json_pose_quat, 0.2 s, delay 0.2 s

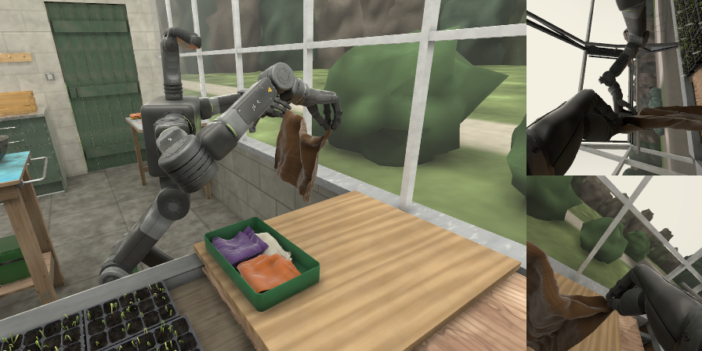R 481 -312 1184, 38 14 -91, 87 28 40, 0, tips 13 40 125, 22 50 126, 3 51 125, -12 47 122, -27 49 109. L 391 -109 1183, 65 -73 -22, 56 65 -52, 0, tips 13 -39 125, 21 -48 125, 4 -48 126, -13 -47 122, -28 -49 109. Base. Camera 203 -1178 1379, 9 93 -36, 99 -11 -4
{"right": {"position": [0.481, -0.312, 1.184], "rotation": [0.117, 0.574, 0.792, 0.170], "gripper": 0.000, "thumb": [0.013, 0.040, 0.125], "index": [0.022, 0.050, 0.126], "middle": [0.003, 0.051, 0.125], "ring": [-0.012, 0.047, 0.122], "little": [-0.027, 0.049, 0.109]}, "left": {"position": [0.391, -0.109, 1.183], "rotation": [0.476, 0.110, 0.773, -0.405], "gripper": 0.000, "thumb": [0.013, -0.039, 0.125], "index": [0.021, -0.048, 0.125], "middle": [0.004, -0.048, 0.126], "ring": [-0.013, -0.047, 0.122], "little": [-0.028, -0.049, 0.109]}, "base": [0.000, 0.000, 0.000]}

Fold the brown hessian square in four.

{"right": {"position": [0.482, -0.311, 1.184], "thumb": [0.016, 0.055, 0.120], "index": [0.021, 0.042, 0.123], "middle": [0.004, 0.048, 0.124]}, "left": {"rotation": [0.560, 0.194, 0.717, -0.369], "thumb": [0.016, -0.052, 0.121], "index": [0.020, -0.043, 0.123], "middle": [0.005, -0.043, 0.123]}, "base": [0.000, 0.000, 0.001]}
